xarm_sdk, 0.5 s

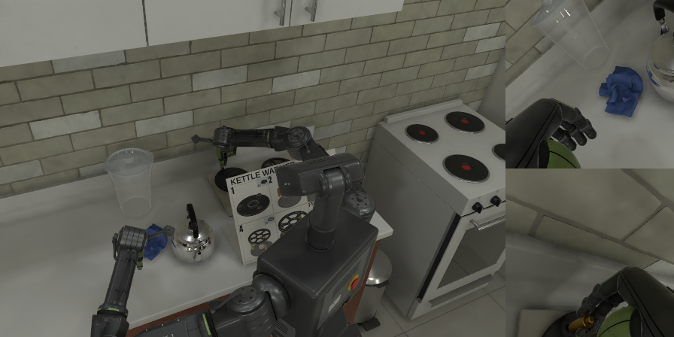R 679 -346 75, -1 -1 -100, 59 -81 0, 3, tips 15 34 124, 24 57 126, 5 47 124, -10 43 56, -22 42 51. L 491 212 131, -1 0 -100, -92 40 1, 42, tips 15 -18 124, 21 -75 126, 4 -76 125, -13 -76 122, -28 -78 109. Base. Camera -308 676 1206, 49 -60 -63, -75 -66 5
right.set_servo_cartesian([678.8, -346.2, 75.2, 179.9, 0.7, 36.4])
right.set_gripper_position(27)
right.move_thumb(14.7, 34.3, 123.8)
right.move_index(23.8, 57.2, 125.9)
right.move_middle(5.4, 47.4, 123.8)
right.move_ring(-9.9, 42.9, 56.0)
right.move_little(-21.9, 41.8, 50.5)
left.set_servo_cartesian([491.4, 211.7, 130.5, 179.5, -0.2, -113.8])
left.set_gripper_position(376)
left.move_thumb(15.1, -18.1, 124.1)
left.move_index(21.2, -75.4, 125.7)
left.move_middle(3.9, -75.6, 125.1)
left.move_ring(-12.7, -75.7, 121.9)
left.move_little(-27.6, -78.0, 109.0)
base.move(0.0, 0.0, 0.0)

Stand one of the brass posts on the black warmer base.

right.set_servo_cartesian([681.6, -349.7, 69.7, 179.0, 1.4, 36.3])
right.set_gripper_position(0)
right.move_thumb(16.6, 45.2, 120.6)
right.move_index(21.7, 47.1, 122.4)
right.move_middle(5.4, 47.3, 123.7)
right.move_ring(-10.1, 42.3, 55.9)
right.move_little(-21.4, 41.4, 50.7)
left.set_servo_cartesian([491.6, 211.5, 130.3, 179.5, -0.1, -113.8])
left.set_gripper_position(377)
left.move_thumb(15.3, -17.9, 124.1)
left.move_index(21.2, -75.5, 125.7)
left.move_little(-27.5, -77.4, 108.9)
base.move(-0.1, 0.0, 0.0)
